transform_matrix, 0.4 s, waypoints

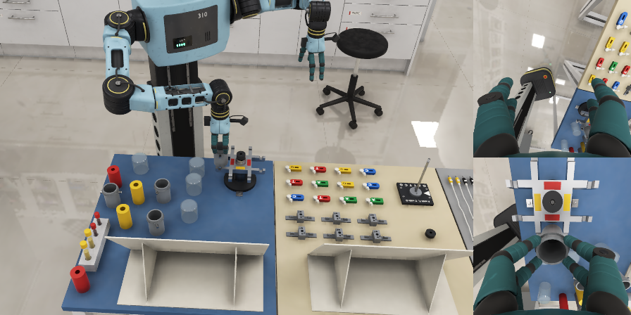R 407 -33 167, 0 1 -100, 87 -49 0, 31, tips 19 -23 130, 19 24 131, -19 24 130, -19 -23 131. L 303 390 305, 0 0 -100, 96 -26 0, 112, tips 19 66 131, 19 -66 131, -19 -66 131, -19 66 131. Base. Camera 1479 -557 1226, -64 35 -68, 46 89 2
right matrix: 0.492 0.871 0.004 0.407 0.871 -0.492 0.007 -0.033 0.008 0.000 -1.000 0.167; gripper: 0.031; thumb: 0.019 -0.023 0.130; index: 0.019 0.024 0.131; middle: -0.019 0.024 0.130; ring: -0.019 -0.023 0.131
left matrix: 0.265 0.964 -0.003 0.303 0.964 -0.265 -0.001 0.390 -0.002 -0.002 -1.000 0.305; gripper: 0.112; thumb: 0.019 0.066 0.131; index: 0.019 -0.066 0.131; middle: -0.019 -0.066 0.131; ring: -0.019 0.066 0.131
base: 0.000 0.000 0.000

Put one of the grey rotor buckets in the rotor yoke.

right matrix: 0.492 0.871 0.005 0.407 0.871 -0.492 0.009 -0.034 0.010 0.000 -1.000 0.119; gripper: 0.016; thumb: 0.019 -0.015 0.129; index: 0.019 0.009 0.126; middle: -0.019 0.010 0.126; ring: -0.019 -0.008 0.126
left matrix: 0.265 0.964 -0.002 0.303 0.964 -0.265 -0.001 0.390 -0.002 -0.002 -1.000 0.305
